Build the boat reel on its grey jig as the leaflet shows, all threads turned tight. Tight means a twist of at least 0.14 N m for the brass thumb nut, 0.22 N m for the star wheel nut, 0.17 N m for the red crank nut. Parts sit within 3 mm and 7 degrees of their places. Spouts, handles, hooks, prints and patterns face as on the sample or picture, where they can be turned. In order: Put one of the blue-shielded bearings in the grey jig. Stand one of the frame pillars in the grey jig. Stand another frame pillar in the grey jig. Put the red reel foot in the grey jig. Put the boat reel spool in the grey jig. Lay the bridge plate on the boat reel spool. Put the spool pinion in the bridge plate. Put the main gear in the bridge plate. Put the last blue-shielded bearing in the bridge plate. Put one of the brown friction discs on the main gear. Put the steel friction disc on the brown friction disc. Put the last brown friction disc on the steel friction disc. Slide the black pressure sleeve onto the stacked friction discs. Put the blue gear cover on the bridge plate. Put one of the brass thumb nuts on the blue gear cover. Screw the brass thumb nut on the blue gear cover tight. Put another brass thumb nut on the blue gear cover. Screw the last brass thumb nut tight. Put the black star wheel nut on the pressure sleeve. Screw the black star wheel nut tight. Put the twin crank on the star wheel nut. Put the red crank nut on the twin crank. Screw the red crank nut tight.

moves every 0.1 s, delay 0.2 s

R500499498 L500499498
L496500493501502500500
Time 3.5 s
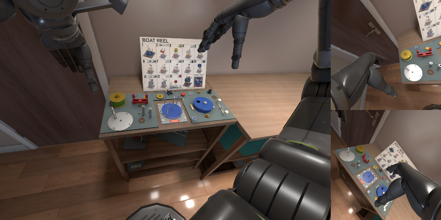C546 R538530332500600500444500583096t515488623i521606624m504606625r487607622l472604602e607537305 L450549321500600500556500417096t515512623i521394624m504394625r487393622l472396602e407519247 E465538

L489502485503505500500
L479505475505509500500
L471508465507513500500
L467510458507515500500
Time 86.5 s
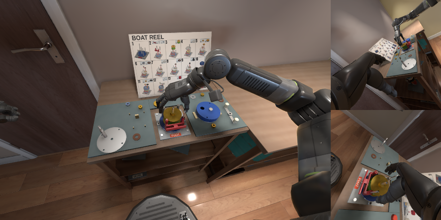C549 R510586325500600505400500500082t515498624i524595625m506596625r490541565l478539559e604557298 L397569283540586531431550447096t515512623i521394624m504394625r487393622l472396602e367549183 E487540

R465486489499485500500t500512500i500487500m500488500e467492522
R453491486499481500500t500511500i500488500m500488500
R447494484499479500500t500511500i500488500m500488500
R444497483499478500500t500510500i500488500m500488500
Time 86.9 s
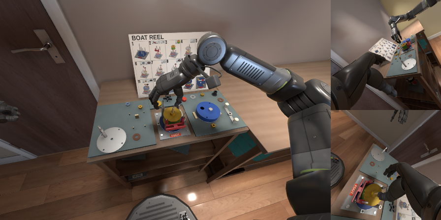C549 R495580320499600504402500480046t515515624i524576625m506578626r490540566l479539559e593554305 L397569283540587531431550447096t515512623i521394624m504394625r487393622l472396602e367549183 E487540

R444499483499478500500t500509500i500495500m500493500
R444501483499478500500t500508500i500495500m500494500e436498516
R445502483499478500500t500503500m500496500
R445503484499478500500t500499500i500499500m500499500
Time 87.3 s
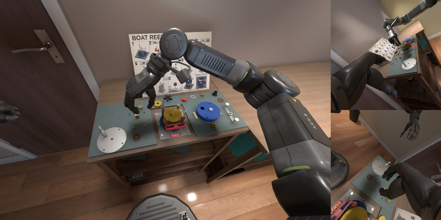C549 R476580315499600502411500455028t515525624i524568625m506568626r490540566l479539559e570554314 L397569283540587531431550447096t515512623i521394624m504394625r487393622l472396602e368549183 E487540

R446505483499479499500t500505499i499497500m500497499r500500499
R447507484500479499500t500502500i500499500m500499500r501500500
R450510484500480500500t500505499i500497499m500497499r500500499e435499490
R461512487500483500500t500499500i500501500m500501500r500500501e448497488
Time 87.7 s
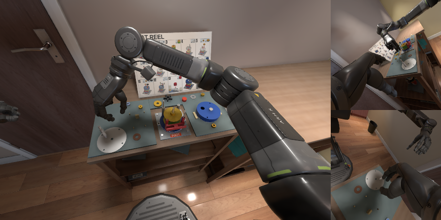C549 R455582309500600500427500431021t515529624i523565625m506565625r490540566l479539559e543554315 L398569283540587531431550447096t515512623i521394624m504394625r487393622l472396602e368549183 E487540

R476513492500489500500t500499500m500501500e467495491
R489510496500494500500e484494495
R497506499e495494498
R500501499500499501500e498493499
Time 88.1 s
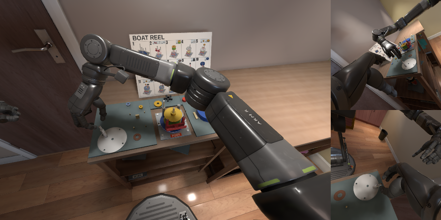C549 R443587305501600500440500420022t515528624i523565625m506565625r490540566l479539559e529552311 L398569283540586531431550447096t515512623i521394624m504394625r487393622l472396602e368549183 E487540

Re499493500
hold
hold
hold
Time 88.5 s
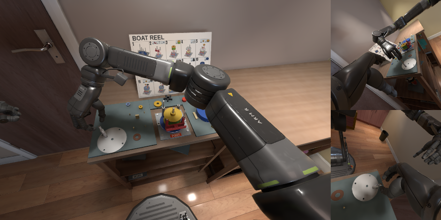C549 R443588305500600500441500419022t515528624i523565625m506565625r490540567l479539559e529550311 L398569283540586531431550447096t515512623i521394624m504394625r487393622l472396602e368549183 E487540

hold
R501507499e500497500
R501515500e501497500
R501520500e501501500
R501518500
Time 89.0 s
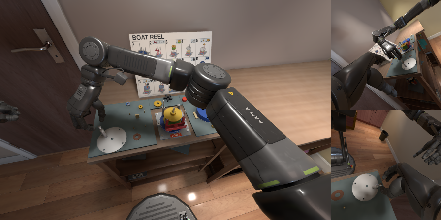C549 R443589305500600500441500419022t515528624i523565625m506565625r490540567l479539559e529549311 L398569283540586531431550447096t515512623i521394624m504394625r487393622l472396602e368549183 E487540

R501518499
R501517500
R501517499
R502517499
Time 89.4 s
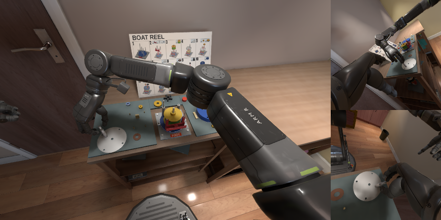C549 R443598305500600500441500419022t515528624i523565625m506565625r490540567l479539559e530553311 L398569283540586531431550447096t515512623i521394624m504394625r487393622l472396602e368549183 E487540

R502517499
R501516500
R501515499
R501512499
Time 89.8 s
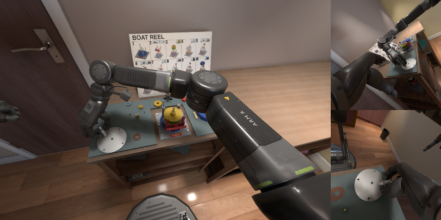C549 R443604305500600500441500419022t515528624i523565625m506565625r490540567l479539559e530557311 L398569283540586531431550447096t515512623i521394624m504394625r487393622l472396602e368549183 E487540

R501508499
hold
hold
hold
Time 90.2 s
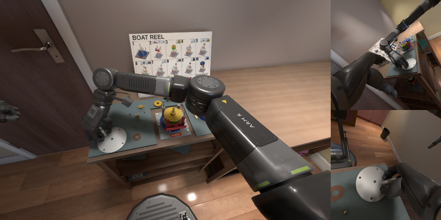C549 R443609305500600500441500419022t515528624i523565625m506565625r490540567l479539559e530559311 L398569283540586531431550447096t515512623i521394624m504394625r487393622l472396602e368549183 E487540

Rt500504500i500495500m500495500
hold
Ri500495500m500495500
Rt500503500i500495500m500495500
Rt500503500i500495500m500495500
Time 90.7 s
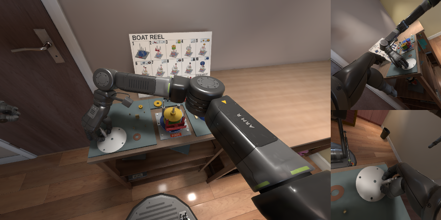C549 R443609305500600500441500419014t515532624i523561625m506561625r490540567l479539559e530559311 L398569283540586531431550447096t515512623i521394624m504394625r487393622l472396602e368549183 E487540

Rt500503500i500495500m500495500
Rt500503500i500494500m500495500
Rt500504500i500500499m500495500
Rt500502499i500497498m500499499r500500499
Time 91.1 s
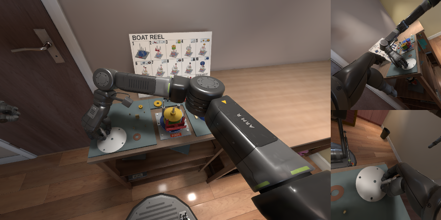C549 R443608305500600500441500419006t515534624i524557626m506555625r490540567l479539559e530559311 L398569283540586531431550447096t515512623i521394624m504394625r487393622l472396602e368549183 E487540

R502500500t501507498i499495498m500498498r500500498l500500499
Rt501509497i499493498m500497498r500500497l500500497
R501500499r500500497
Rr500500497l501500497
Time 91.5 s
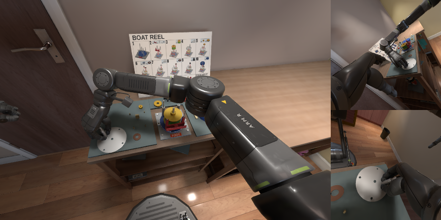C549 R443609306500600500441500419003t515536624i524555626m506553625r490540565l479539558e530559311 L398569283540586531431550447096t515512623i521394624m504394625r487393622l472396602e368549183 E487540

Rr500500497
Rt501509497i498494498r500500497l501501498
Rt501511496m499497498r500500497l500500498
Rt502512496i498493497m499496498r500500497l500500498
Ri498492497l500500498
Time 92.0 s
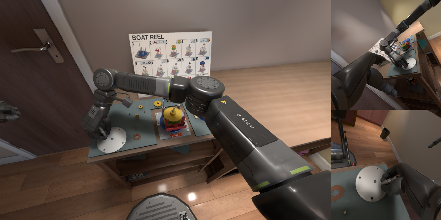C549 R443609305500600500441500419002t515536624i524555625m506552625r490540561l479540555e530559311 L398569283540586531431550447096t515512623i521394624m504394625r487393622l472396602e368549183 E487540

Rt502512496i498491497r500501498l500501498
R501499499
R501494499
R503487500501501500500t502513496m501499500r499501499l500501499
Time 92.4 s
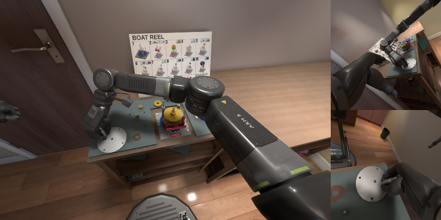C549 R443609305500600500441500419001t515537624i525555626m505550624r491541557l479541552e530559311 L398569283540586531431550447096t515512623i521394624m504394625r487393622l472396602e368549183 E487540

R509478502501507500500t502508498i498493498m501501501
R517474505500515499500i497492497r499501499
R528471509499523499500r500502499e541480510
R536470512499527499500t501510497i497490496m500499500e551477509
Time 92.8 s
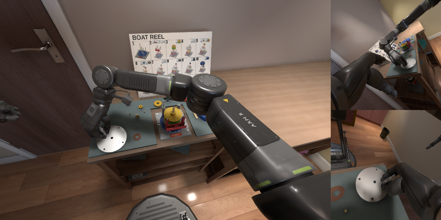C549 R446603306500600500434501425001t515537624i525556626m506551624r490541557l478542551e535556313 L398569283540586531432550447096t515512623i521394624m504394625r487393622l472396602e368549183 E487540

R541471514499529499500t501512496i497489496e558475505
R542473514498530499500e555477501
R542474514498530499500e553478497
R543475515498530499500i498488495e553477493
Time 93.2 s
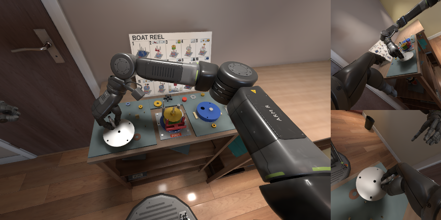C549 R459592312501600499411501454001t516537624i524556626m506550624r490543556l478542551e556547315 L398569283540586531431550447096t515512623i521394624m504394625r487393622l472396602e368549183 E487540

R543476515498529499500e550477489
R544476515498530499500e550478485
R545478515498530499500e548480482
R545479515498530499500e545481480
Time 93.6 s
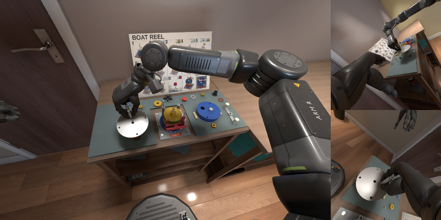C549 R474584317501600496401501487000t515537624i525555626m506550624r490543556l478542551e576538311 L398569283540586531432550447096t515512623i521394624m504394625r487393622l472396602e368549183 E487540

R545481516498529500500
R546482516498530500500
R547483516498530500500
R547485516498530500500
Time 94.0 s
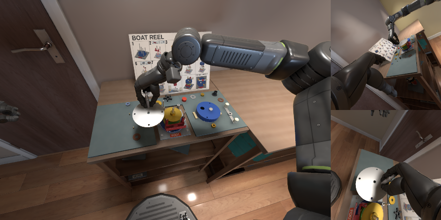C549 R491577323499600494404501526000t515537624i525555626m506550624r490543556l478542551e593533303 L397568283540586531432550447096t515512623i521394624m504394625r487393622l472396602e367549183 E487540

R545491515498528500500e531495476
R541498514498526500500
R530506510499520500500
R517511505499513500500
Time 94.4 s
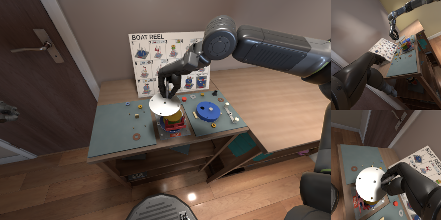C549 R508573329496600492421502561000t515537624i525555626m506550624r490543556l478542551e606531293 L397569283540586531432550447096t515512623i521394624m504394625r487393622l472396602e367549183 E487540

R506509502500506500500
R502504500
R501500500500501500500
hold
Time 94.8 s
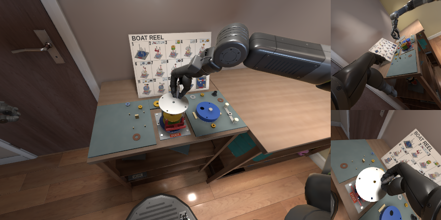C549 R514576331494600492432502573000t515537624i525555626m506550624r490543556l478542551e608533292 L397569283540586531431550447096t515512623i521394624m504394625r487393622l472396602e367549183 E487540

Rt502512495i496488495m500501500
hold
hold
Ri498489496
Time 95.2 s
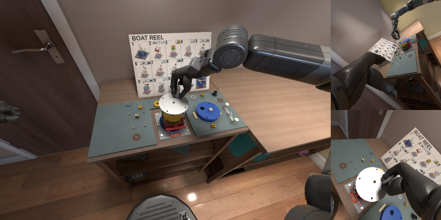C549 R514577331494600492432502574001t515538623i524556626m506550624r490543556l478542551e608533292 L397569283540586531431550447096t515512623i521394624m504394625r487393622l472396602e367549183 E487540

hold
Rt502512496i497487495
hold
R501500499500499501500
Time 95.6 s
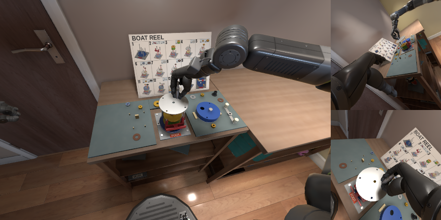C549 R514576331494600492432502574000t515538623i525556626m506551624r490543556l478542551e608533292 L397569283540586531431550447096t515512623i521394624m504394625r487393622l472396602e367549183 E487540

R502502499500499502500
R502504500500499503500
R503505500500499504500
R503506500500498504500
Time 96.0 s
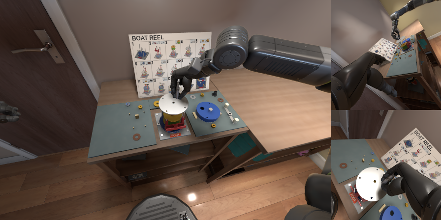C549 R514577331493599492432501573001t515538623i524556626m506551624r490543556l478542551e609534291 L397569283540586531431550447096t515512623i521394624m504394625r487393622l472396602e367549183 E487540

R503505500500498504500
R502505500m500502501
R501505500
R501504500
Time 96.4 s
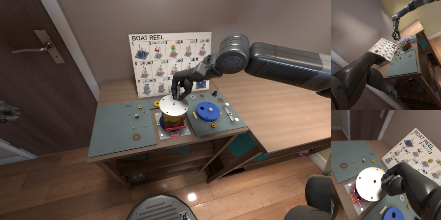C549 R515580332488599492430498571001t515538623i524556626m506551624r490543556l478542551e611537290 L397569283540586531431550447096t515512623i521394624m504394625r487393622l472396602e367549183 E487540

hold
hold
hold
R500500499
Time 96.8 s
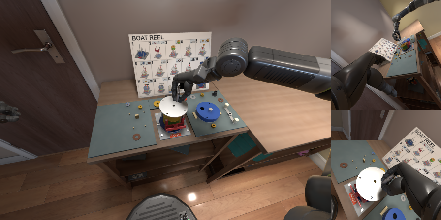C549 R515581332488599492430498571001t515538623i524556626m506551624r490543556l478542551e611538290 L397569283540586531431550447096t515512623i521394624m504394625r487393622l472396602e367549183 E487540

R500502499
R500507499
R501511499
R501515499
R501517499
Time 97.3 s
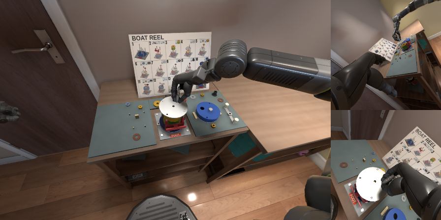C549 R514584332488599492430497571001t515537623i524556626m506551624r490543556l478542551e611539290 L397569283540586531431550447096t515512623i521394624m504394625r487393622l472396602e367549183 E487540

R500516499
R501516498
Rt503514496i499494498m500495498
R502516498498499498500
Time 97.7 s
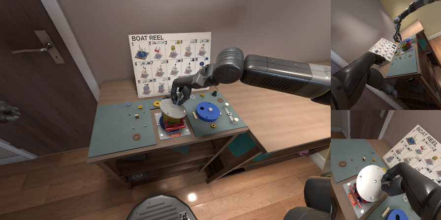C549 R514586333486599493430495572002t513535624i523553625m506553625r490543556l478542551e612540291 L397569284540586531431550447096t515512623i521394624m504394625r487393622l472396602e367549184 E487540

hold
hold
hold
R501500501500500500500
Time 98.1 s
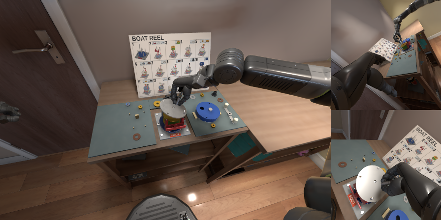C549 R514586333485599493430495571002t514535624i524552625m506551624r490543556l478542551e612541291 L397569284540586531431550447096t515512623i521394624m504394625r487393622l472396602e367549184 E487540

hold
hold
hold
hold
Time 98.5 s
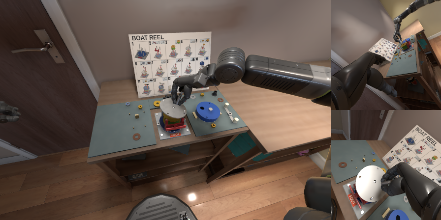C549 R514586332484599493430494571002t514535624i524553625m506551624r490543556l478542551e612541290 L397569283540586531431550447096t515512623i521394624m504394625r487393622l472396602e367549183 E487540

R500499500500500500500
hold
hold
Ri498492497m500497498
R500499500
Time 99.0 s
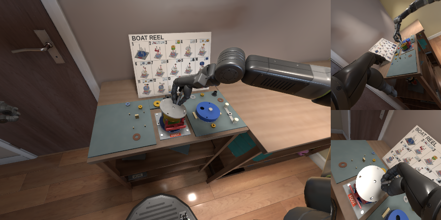C549 R514586332485599493430494571002t514535624i524554625m506551624r490543556l478542551e612541290 L397569283540586531431550447096t515512623i521394624m504394625r487393622l472396602e367549183 E487540

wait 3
Rt502512496i498493497
Rt501506498i499497499m500499499
Rt500499500i500501500m500501500
hold
Rt500499500i500502500m500502500
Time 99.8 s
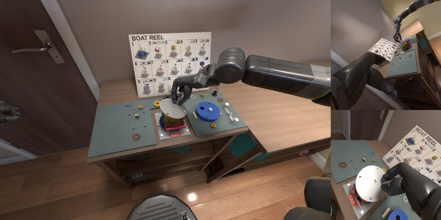C549 R514586332485599493430494571005t514533625i524555625m506552624r490543556l478542551e613541289 L397569283540586531431550447096t515512623i521394624m504394625r487393622l472396602e367549183 E487540

Rt500498500i500502500m500503500
Ri500503500m500503500
Rt501498500
Rt501499500
R501498498499500498500t500501500
R501495497499500497500t500502500
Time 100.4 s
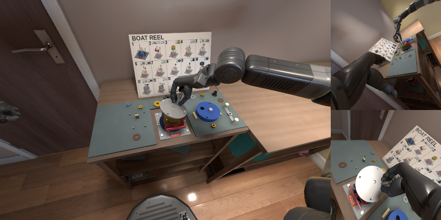C549 R514586332485599493430494571010t514531625i524557625m506555624r490543556l478542551e612541290 L397569283540586531431550447096t515512623i521394624m504394625r487393622l472396602e367549183 E487540

R501482497499500497500i500501500m500501500
R501467498i500502500m500503500r500499502l500499501
R502458499500498499500t500495500i500508500m500509501r500498504l500499504
R503458499500496500500t500492500i500510500m500511501r500499503l500499503
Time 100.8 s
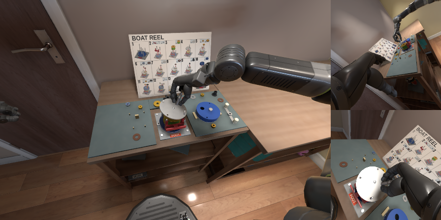C549 R514582332488599492430497571010t514532625i524558625m506556624r490543556l478542551e611538290 L397569283540586531431550447096t515512623i521394624m504394625r487393622l472396602e367549183 E487540

R511470497501492499500r500499506l501499505
R522486494501487499500t501497500r500499505l500500503
R532502492502483498500m500502500r500499505l500500503
R537513491502481499500r500500502e522515480
